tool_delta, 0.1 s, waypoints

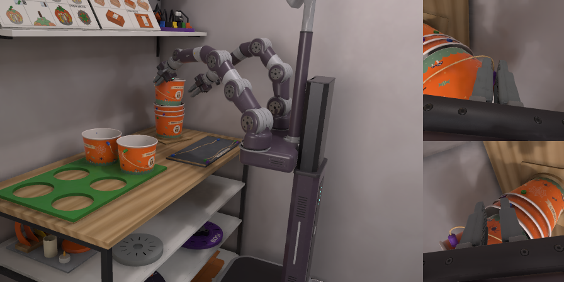R -89 377 2172, -64 67 39, 49 74 -46, 22. L -265 304 2013, -56 66 49, -59 -74 33, 10. Base. Camera 628, 2 29 96, 100 -6 0

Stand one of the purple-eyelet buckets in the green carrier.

R501507498497501511500 L499506494500500500490 B500500500
